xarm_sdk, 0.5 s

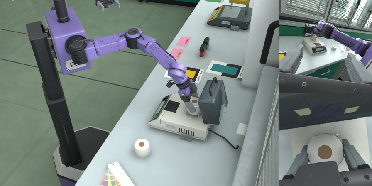R 516 -659 131, 34 -24 -91, -68 -74 -5, 73. L 342 66 389, 11 -99 -7, -99 -12 11, 94. Camera -113 -1743 1230, 24 74 -63, 93 -36 -7
right.set_servo_cartesian([516.0, -658.5, 130.8, -176.6, -24.3, -43.9])
right.set_gripper_position(657)
left.set_servo_cartesian([341.9, 66.1, 389.0, 121.6, -82.4, -25.2])
left.set_gripper_position(850)

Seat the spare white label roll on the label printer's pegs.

right.set_servo_cartesian([516.4, -657.8, 116.3, -176.6, -24.3, -43.9])
right.set_gripper_position(543)
left.set_servo_cartesian([341.5, 66.4, 389.1, 121.8, -82.4, -25.4])
